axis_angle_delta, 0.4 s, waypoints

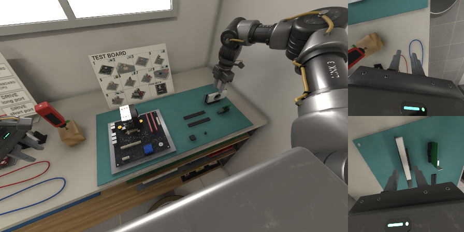R 577 -464 113, 0 0 -100, -100 -3 0, 40. L 429 331 188, 0 0 -100, -93 37 0, 27. Base. Head -20 51. Camera 122 -26 570, 60 -22 -77, -35 -94 0

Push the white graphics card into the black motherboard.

right position: 0.3 -0.2 -4.5; rotation: 0.95 -0.23 -0.20 0.3
left position: 0.0 0.0 0.0
base: 0.0 0.0 0.0
head: 0.1 0.0
